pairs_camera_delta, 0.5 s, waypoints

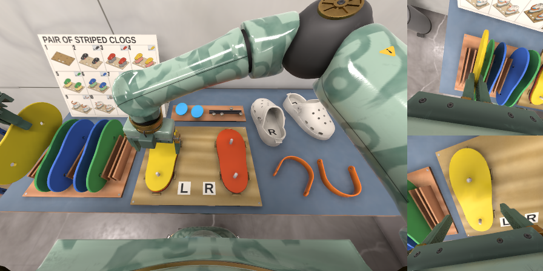R -141 40 421, -10 57 82, 99 8 7, 110. L -500 -29 372, 0 49 87, 100 0 0, 6. Base. Head 0 55. Camera 456, 0 -57 -82

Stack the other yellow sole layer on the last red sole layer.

R: position x=+18 y=-41 z=-52 rotation rx=+0.2 ry=-16.1 rz=+10.1 | L: position x=+86 y=-28 z=-30 rotation rx=-1.6 ry=+11.6 rz=-7.0 grip=+1 | base forward=+0 left=+0 turn_left=+0.0
